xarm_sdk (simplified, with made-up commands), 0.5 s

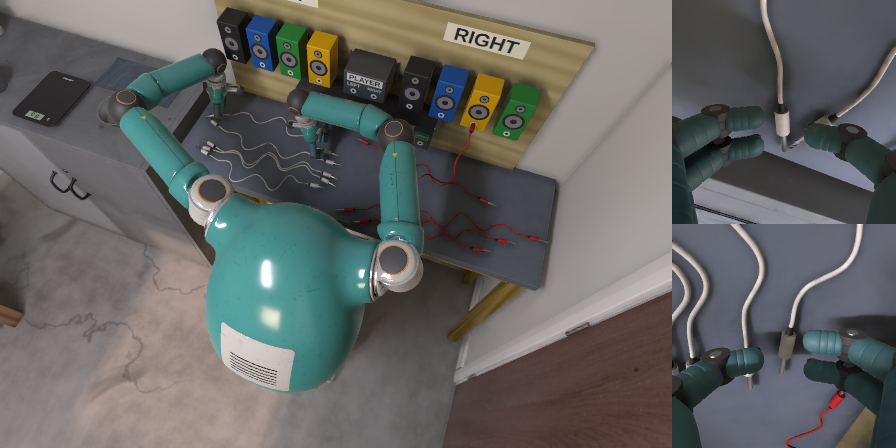R 482 116 894, 17 -19 -97, 98 16 14, 26, tips 0 -23 129, 12 21 131, -12 21 130. L 499 500 894, 3 20 -98, -93 -36 -10, 27, tips 0 23 130, 12 -21 131, -12 -21 130. Base. Camera -293 -224 1978, 43 16 -89, 36 -93 1
right.set_servo_cartesian([482.2, 115.6, 893.7, 171.8, 12.2, 97.4])
right.set_gripper_position(179)
right.move_thumb(0.0, -22.5, 129.2)
right.move_index(11.5, 20.9, 131.0)
right.move_middle(-11.5, 21.3, 130.3)
left.set_servo_cartesian([499.3, 499.6, 894.1, -174.0, 10.3, -67.5])
left.set_gripper_position(179)
left.move_thumb(0.0, 22.7, 129.6)
left.move_index(11.5, -20.7, 130.7)
left.move_middle(-11.5, -21.3, 130.5)
base.move(0.0, 0.0, 0.0)

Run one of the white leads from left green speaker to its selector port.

right.set_servo_cartesian([485.7, 113.5, 888.8, 174.3, 11.9, 94.5])
right.set_gripper_position(180)
right.move_thumb(0.0, -22.4, 129.2)
right.move_index(11.5, 20.9, 130.3)
right.move_middle(-11.5, 21.1, 130.4)
left.set_servo_cartesian([502.7, 499.4, 885.5, -171.8, 10.6, -64.7])
left.set_gripper_position(181)
left.move_thumb(0.0, 23.3, 129.3)
left.move_index(11.5, -20.6, 130.8)
left.move_middle(-11.5, -21.2, 131.0)
base.move(0.0, 0.1, 0.0)
